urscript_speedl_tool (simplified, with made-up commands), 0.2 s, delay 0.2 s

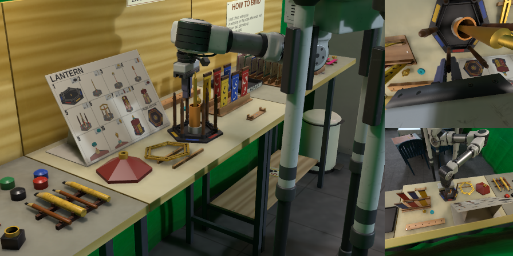R -20 553 1674, 0 100 0, -46 0 -89, 11. Base. Camera 677, 0 38 93, 100 0 0

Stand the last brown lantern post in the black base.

speedl(in_tool([0.000, 0.000, 0.003, 0.00, 0.00, 0.00]), a=5)
rq_move(255)
set_base([0.000, 0.000, 0.00])
